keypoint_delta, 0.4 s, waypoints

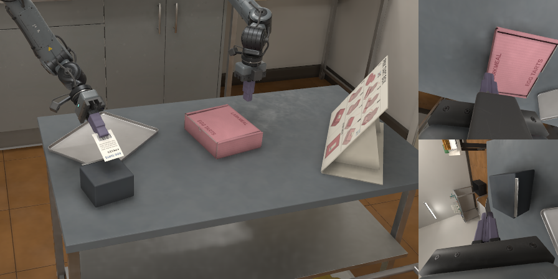R -251 847 1425, 52 51 -69, -31 86 40, 0. L 185 864 1752, 0 100 0, -86 0 -51, 0. Base. Camera 1006, 3 51 86, 100 -6 0

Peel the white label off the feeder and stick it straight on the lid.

R542494528544503549544496542 L500500500496500498504500503 B500500500
